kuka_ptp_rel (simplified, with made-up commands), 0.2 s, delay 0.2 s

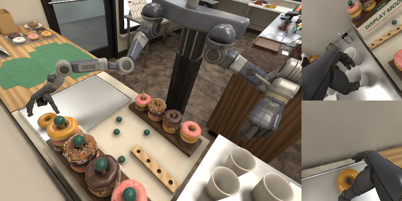R joints -5 62 42 42 -21 -52 22, 770 -269 77, 30 39 -87, 79 -62 0, 96, tips 15 -12 123, 23 106 124, 6 106 126, -10 40 66, -22 39 59. L joints 98 76 -53 100 84 -91 -5, 375 485 258, 0 0 -100, -100 0 0, 39, tips 15 -20 125, 24 -74 125, 6 -74 125, -10 -40 66, -21 -39 59. Torso joints 581. Base. Camera 868 415 689, -60 -42 -68, -64 76 9

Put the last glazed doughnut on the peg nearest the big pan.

R: PTP_REL {A1 0.26, A2 -0.90, A3 0.28, A4 -0.73, A5 0.95, A6 1.54, A7 -0.51}
L: GRIP(39.5)
